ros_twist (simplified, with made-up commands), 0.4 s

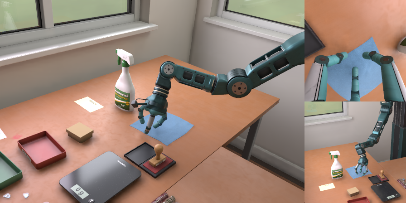R 524 348 31, 26 2 -97, 54 -83 13, 45, tips 0 -31 152, 26 15 152, -27 16 152. Camera -121 1094 703, 56 -66 -49, -73 -68 7

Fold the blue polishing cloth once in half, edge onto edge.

twist: {linear: {x: 0.000, y: 0.002, z: -0.028}, angular: {x: 0.00, y: 0.00, z: 0.00}}
gripper: {position: 0.046}
thumb: {thumb_x: 0.000, thumb_y: 0.000, thumb_z: 0.000}
index: {index_x: 0.000, index_y: 0.000, index_z: 0.000}
middle: {middle_x: 0.000, middle_y: 0.000, middle_z: 0.000}
